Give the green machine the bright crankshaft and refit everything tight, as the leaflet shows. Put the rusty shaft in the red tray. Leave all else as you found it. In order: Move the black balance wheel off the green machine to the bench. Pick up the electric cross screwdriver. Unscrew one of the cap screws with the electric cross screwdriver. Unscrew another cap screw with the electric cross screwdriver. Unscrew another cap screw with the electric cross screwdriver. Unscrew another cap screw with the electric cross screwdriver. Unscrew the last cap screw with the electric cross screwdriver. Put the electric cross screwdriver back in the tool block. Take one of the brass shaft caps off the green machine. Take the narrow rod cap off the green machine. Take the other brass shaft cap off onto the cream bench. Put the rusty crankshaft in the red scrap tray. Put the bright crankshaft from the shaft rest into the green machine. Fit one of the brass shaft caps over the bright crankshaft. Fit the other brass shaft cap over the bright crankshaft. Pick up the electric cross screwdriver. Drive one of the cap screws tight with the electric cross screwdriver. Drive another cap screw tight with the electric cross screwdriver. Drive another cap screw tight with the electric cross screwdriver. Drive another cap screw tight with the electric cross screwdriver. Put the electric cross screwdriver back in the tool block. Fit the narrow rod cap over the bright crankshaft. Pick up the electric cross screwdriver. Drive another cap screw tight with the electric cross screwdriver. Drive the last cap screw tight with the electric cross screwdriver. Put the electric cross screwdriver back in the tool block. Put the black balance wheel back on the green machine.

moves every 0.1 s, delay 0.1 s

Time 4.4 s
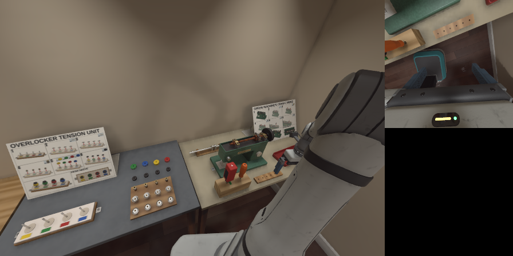C538 R614637341500600500600500504110e563523288

hold
B499500497
B497500491
B495500480
B492500466
R501500499 B489500453
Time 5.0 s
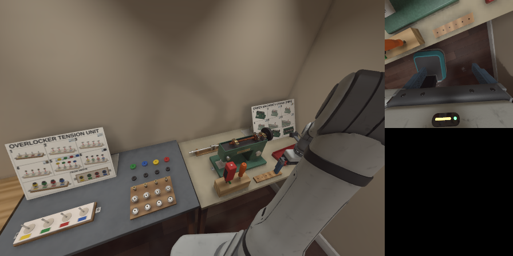C538 R614637341500600499600500504110e563523288

B487500440
B484500428
R501500500 B482501415
B480500404
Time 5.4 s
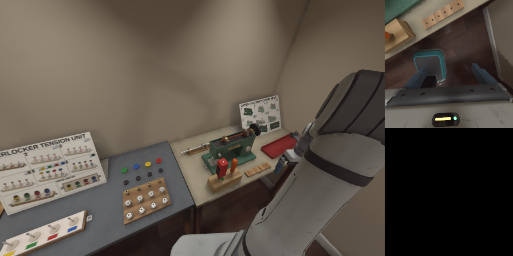C538 R614638341500600499600500504110e564523286

R501500499 B480500394
B478500386
R500500498500501500500 B477500378
B476500374
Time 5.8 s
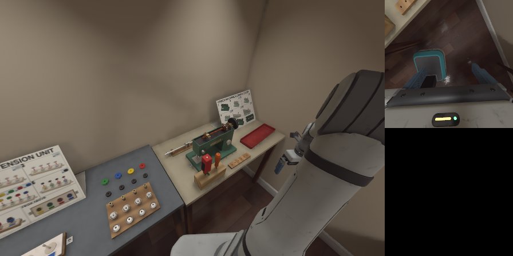C538 R615638341500600499600500504110e564523286

R501500500 B476500367
B475502363
B476501360
B478500365
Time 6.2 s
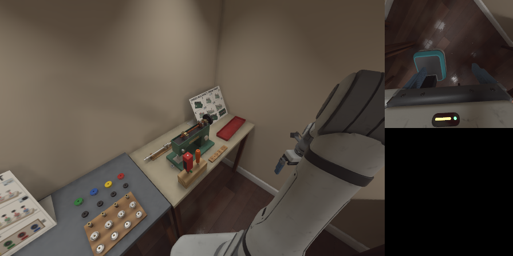C537 R615637341500600500600500503110e565523287

B478502370
B478503377
B483499391
B483501402
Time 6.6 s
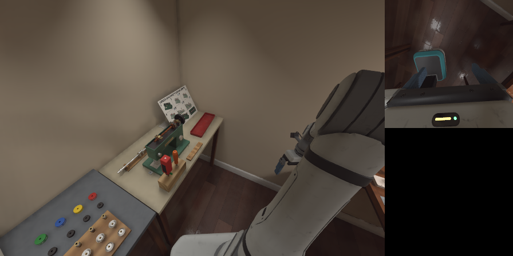C537 R615637341500600500600500503110e565523287

R498500500 B482503416
B486500429
B489499438
R501502502 B491501451
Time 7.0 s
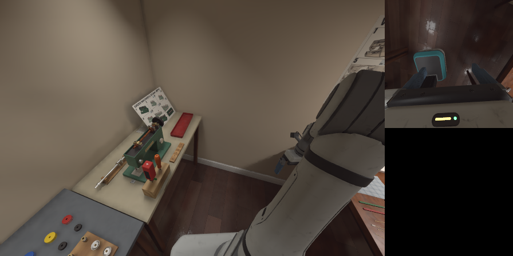C538 R615638341499600499600501503110e563523286

R496497499 B495500464
R500500502500499500500 B500499476
R501502503 B505500486
R498499500 B512500491
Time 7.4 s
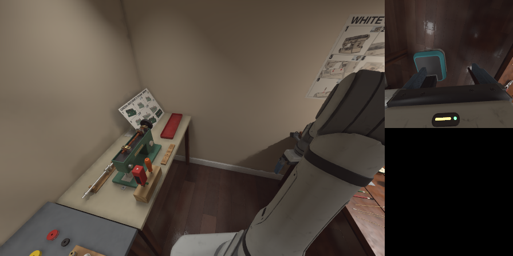C538 R614638341499600499600501504110e563523288

B520500495
B528500498
B535501502
B541501504
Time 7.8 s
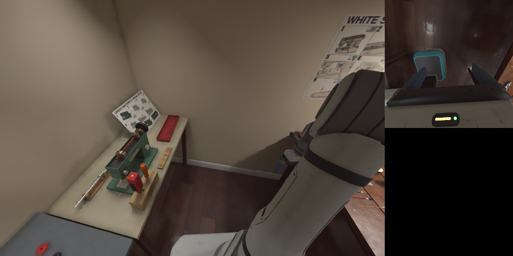C538 R614637342500600500600501504110e563523290

B546501504
B550501503
B553501502
B555502501
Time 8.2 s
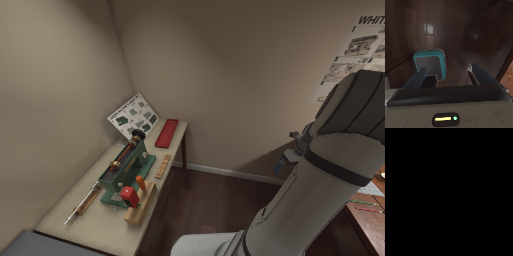C538 R614637342500600500600500504110e563523291

B556502501
B555502500
B553502499
R500500499 B550502499
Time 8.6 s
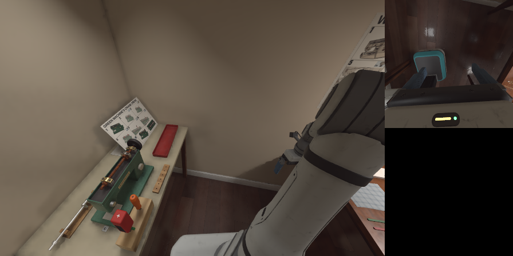C538 R614637341500600499600500504110e563523290

B547502498
B542501498
B535501497
B528501497
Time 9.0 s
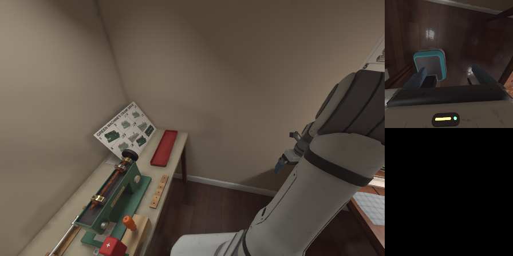C538 R614638341500600499600500504110e563523289

B521501497
B514501497
hold
B501501502
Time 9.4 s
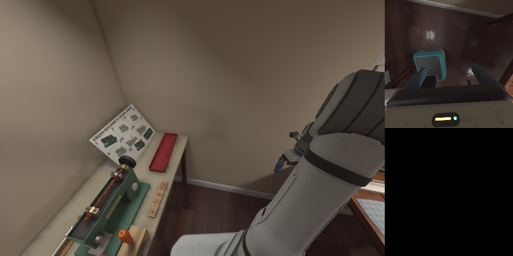C538 R614638341500600499600500504110e563523287

B500501511
B500501523
R499500501 B499501539
R499500501 B499501554
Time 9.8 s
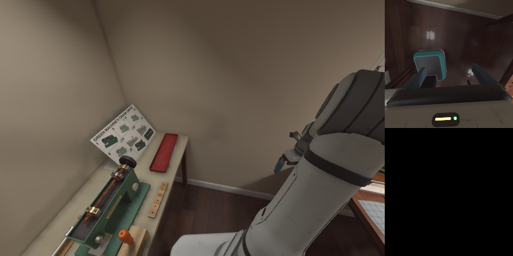C538 R614637341500600500600500504110e563523288

B499502568
R499500501 B500502579
R499500501 B500502589
B500502599
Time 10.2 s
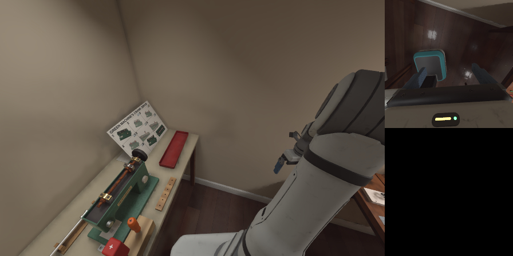C538 R614637342500600499600500504110e562523288

R499500501 B500503608
B499503615
B500505619
R498500501500499500500 B501507620
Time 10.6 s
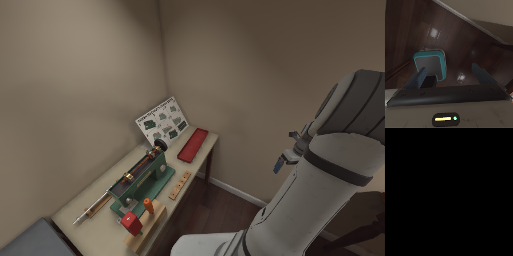C538 R614637342499600500600501504110e562523288

B499504621
R503500497 B501507618
B504511609
B500507602
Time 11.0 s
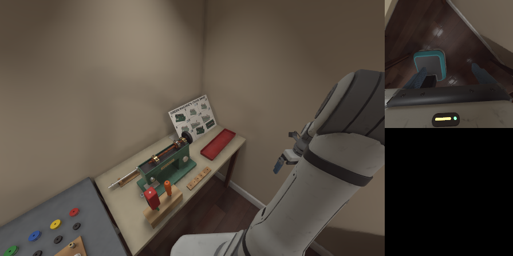C537 R613637342499600500600501505110e562523289

B498506599
B500512587
B498510585
B496509583
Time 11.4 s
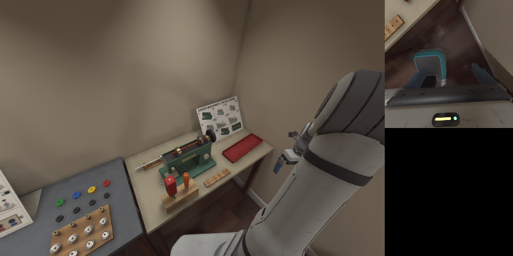C538 R614637341500600499600500505110e564523287

R504500496 B498513571
R496500503 B498514561
R501500500 B498512550
R504500497500501500500 B498514537
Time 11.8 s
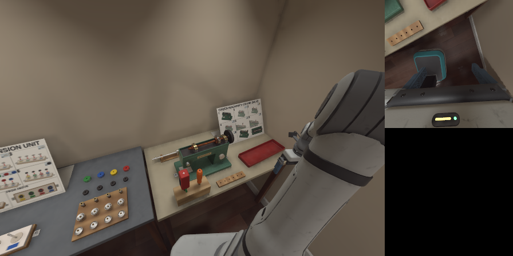C538 R614637342500600499600500505110e563523288

R499500501 B498515524
hold
R503500498
hold
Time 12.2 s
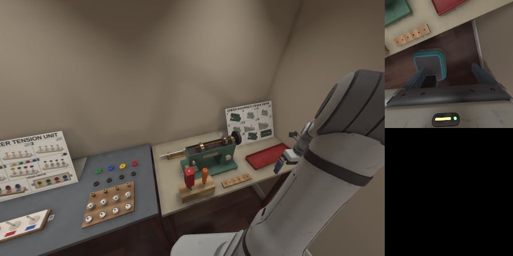C538 R614637342500600499600500504110e563523288

hold
hold
hold
hold
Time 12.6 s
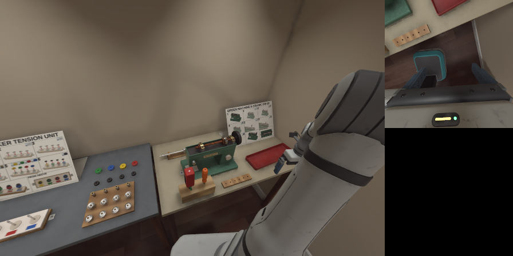C538 R614638342500600499600500504110e563523288

R498487502500507500500 B500500500
R494474507500514500500
R483470521500521500500
R473475531500526500500
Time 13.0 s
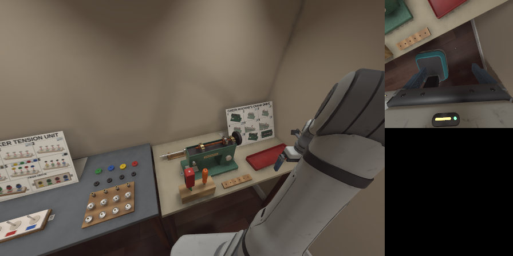C538 R613631343500600499600500492110e559522285

R465482542501529500500
R459488551501530500500
R457490553501531501500
R456491553500530501500
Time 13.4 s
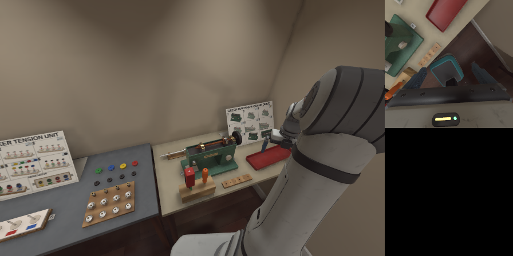C538 R600625359501600500590499457110e556522289

R456492554500530501500
R455492554501530501500
R456491554501530501500
R457491551501529500500
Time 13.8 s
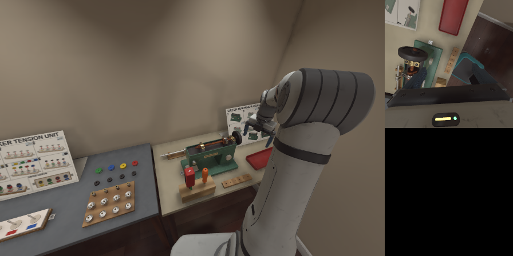C538 R580620383500600500560500420110e552526303

R464494544501524500500
R474495532501518501500
R487497517501510501500
hold
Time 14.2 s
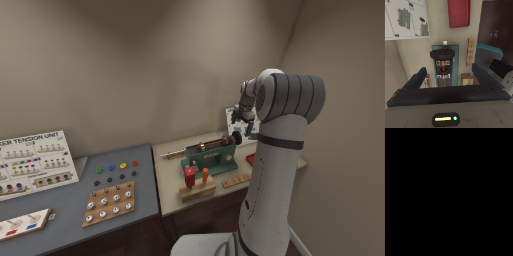C538 R568618398500600500535500406110e549530311

hold
hold
hold
hold
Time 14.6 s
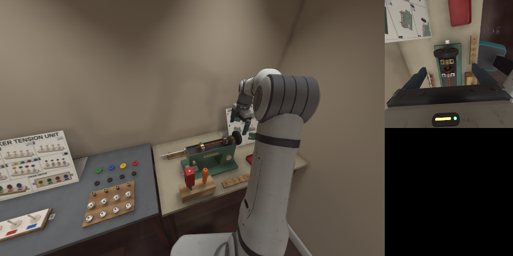C538 R567618400500600500532500405110e549531312

R507504506
R513510511
R513521511
R506529506
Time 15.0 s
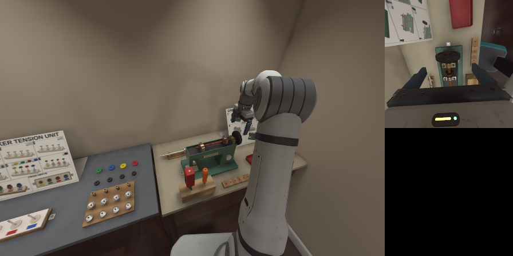C538 R570622403500600500532500405110e551533316

R501533502
R500533500
R501534500
R500533500
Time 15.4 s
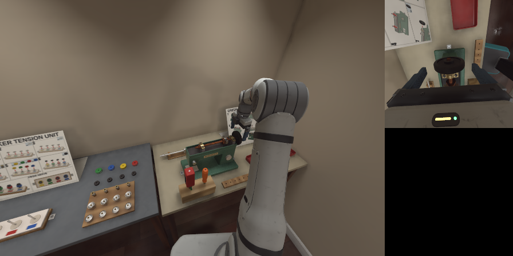C538 R571636403500600500532500405110e552537321

R500531500
R500527500
R500516499
R500506499500500500500
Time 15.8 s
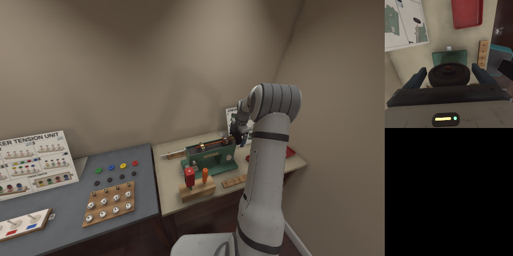C538 R571646403500600500532500405110e553540325

hold
R500499500500500500465
hold
hold
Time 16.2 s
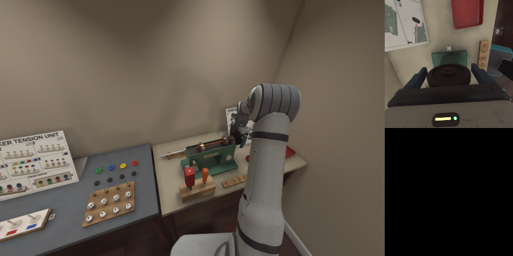C538 R571646403500600500532500405098e553540325

hold
hold
hold
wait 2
R507500502
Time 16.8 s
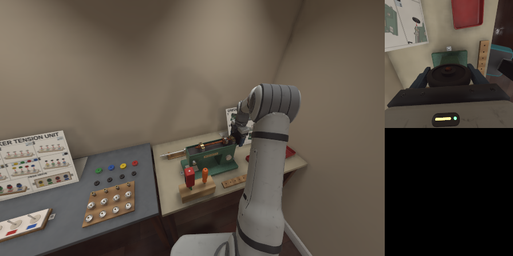C538 R571646403500600500532500405087e553540325

R515500505
R522500507
R524500508
R527501510
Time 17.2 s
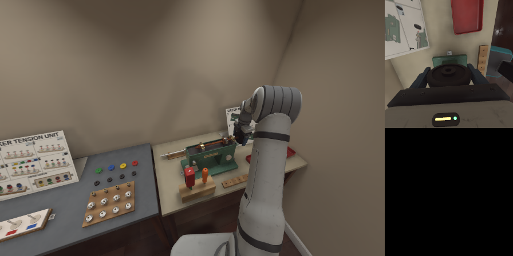C538 R578646406500600500532500405087e557542327

R529502511500498500500
R525504511500492500500
R519507512500483499500
R516514513500474499500
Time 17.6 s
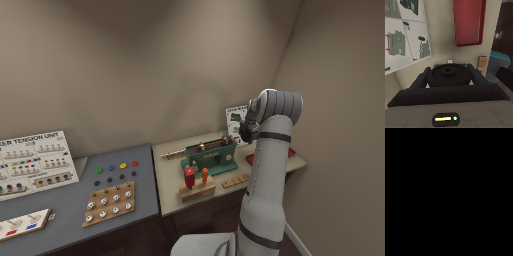C538 R588648411500600500543500410087e562548332

R516520514500468500500
R514524513500465500500
R511526511501464500500
R506529507501464499500
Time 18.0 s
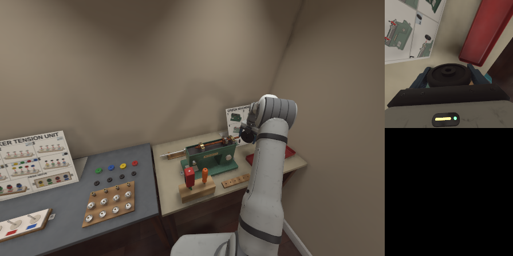C538 R594658416500600500580500439087e566557338

R504531504500464499500
R502533502500464499500
R501534501500464500500
R500534500500464500500
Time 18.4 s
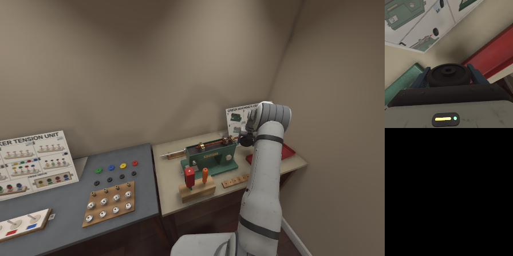C538 R595671417500600500599500486087e568564342

R500533499500465500500
R499528499500470500500
R500522500500477500500
R500517500500487500500
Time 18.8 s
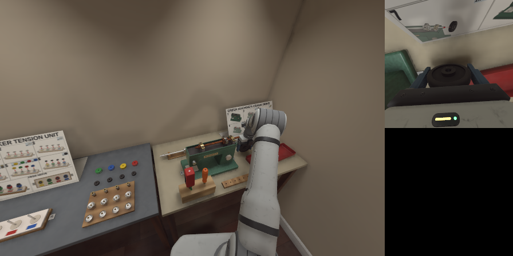C538 R595683417500600500596500528087e569570346

R500514500
R500508500
hold
R500502499
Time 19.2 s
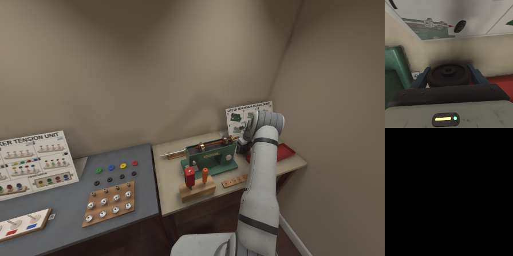C538 R595687417500600500595500532087e569572347

hold
hold
hold
R500501499500500500510
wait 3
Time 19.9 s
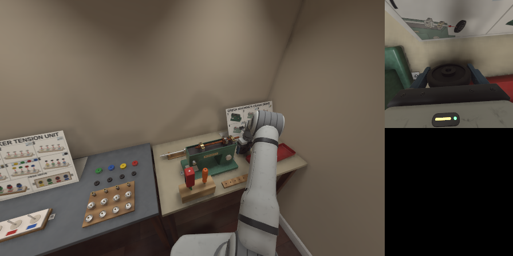C538 R595687417500600500595500533092e569572347

hold
hold
hold
hold
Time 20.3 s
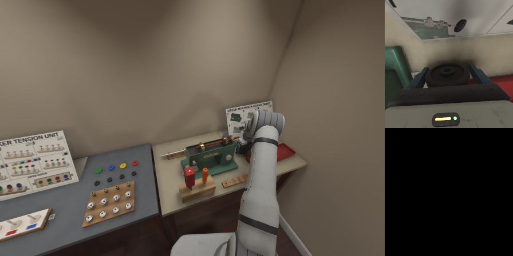C538 R595687417500600500595500532097e569572347

hold
R500487500
R500474500
R500464500
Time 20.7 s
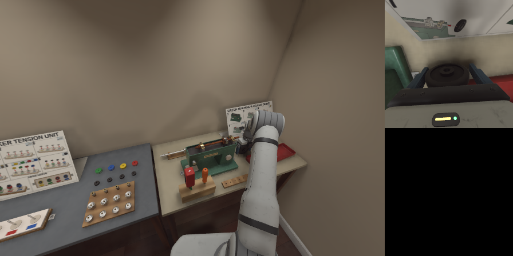C538 R595686417500600500595500532097e569571346

R500462499
R500461500
R500459500500500500477
R499454499
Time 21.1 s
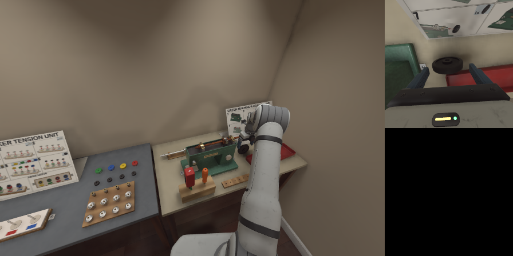C538 R595669417500600500595500532097e567561341

R498447498
R496441496
R493437494
R489437491
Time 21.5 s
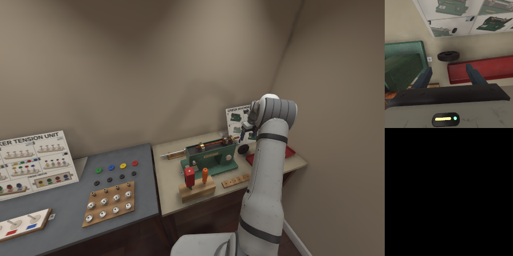C538 R594647416500600500595500532074e564551333

R484438488
R478442482
R472447477
R465455471
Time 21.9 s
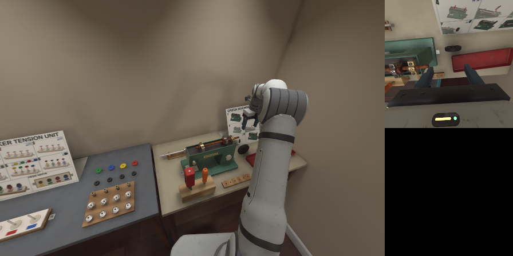C538 R587622410500600500595500532074e558539322

R459464467
R455475463
R452485461
R450495460
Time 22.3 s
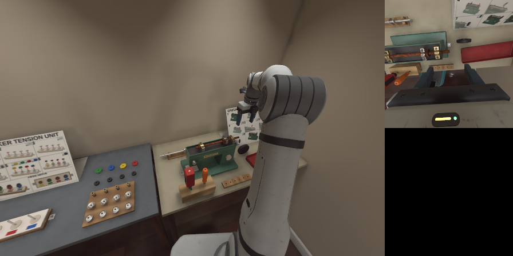C538 R570609397500600500595500532074e548527306

R449502459
R449509459
R450513459
R451517460499499501500
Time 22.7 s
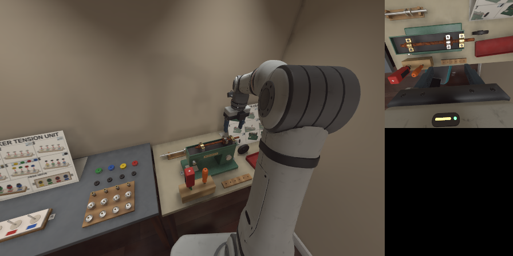C538 R549610380501600500595499532074e541521290

R451519461
R451521461
R451522461
R452521461
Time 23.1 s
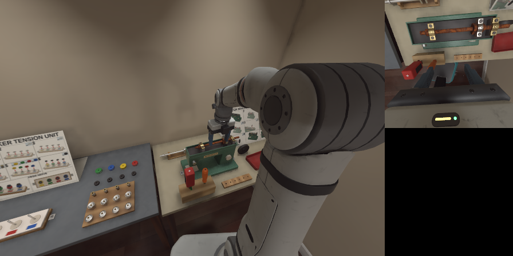C538 R530618364500600500594500533074e537518279

R452521462
R452521462
R453520463
R461516470
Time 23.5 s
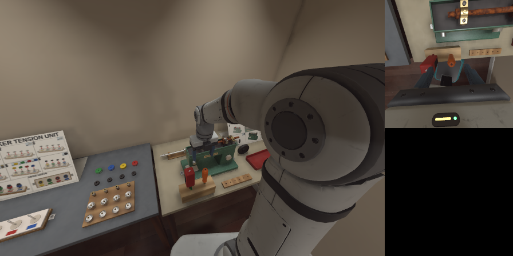C538 R513625350501600500594499533074e535517274

R472512478
R485507488
R494503496
hold
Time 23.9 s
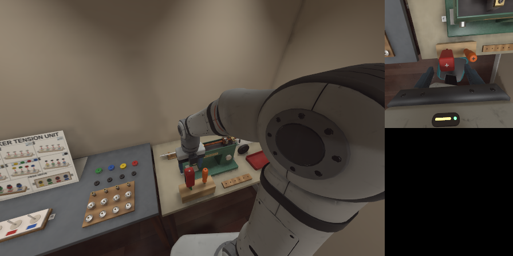C538 R500630340500600500594500533074e534517272

hold
R499511501
R498523501500501500500
R498532502
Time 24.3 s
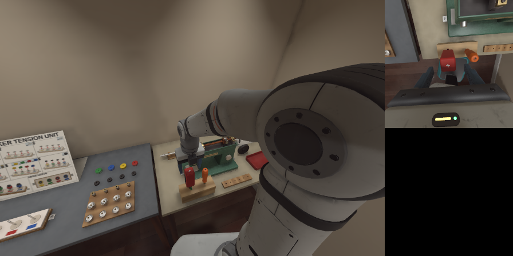C538 R500631341500600500594500533074e533517274

R498533502
R499532500
R499531500
R500528500
